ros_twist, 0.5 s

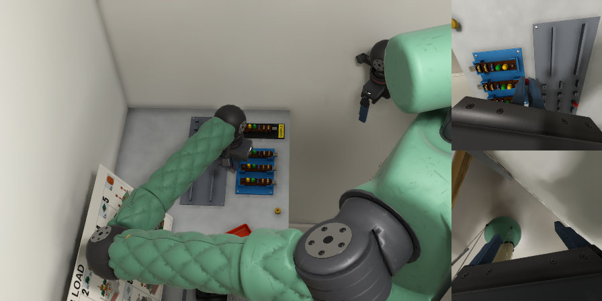R 424 -465 978, 1 1 -100, 1 -100 -1, 110. L 631 -62 913, 1 0 -100, 94 35 1, 9. Base. Camera -105 630 2359, 44 -40 -80, -73 -68 -6

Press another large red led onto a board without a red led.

right_twist: {linear: {x: 0.000, y: 0.000, z: 0.000}, angular: {x: 0.00, y: 0.00, z: 0.00}}
right_gripper: {position: 0.110}
left_twist: {linear: {x: -0.060, y: 0.004, z: -0.005}, angular: {x: -0.01, y: 0.01, z: -1.86}}
left_gripper: {position: 0.006}
cmd_vel: {linear: {x: 0.000, y: 0.000}, angular: {z: 0.000}}
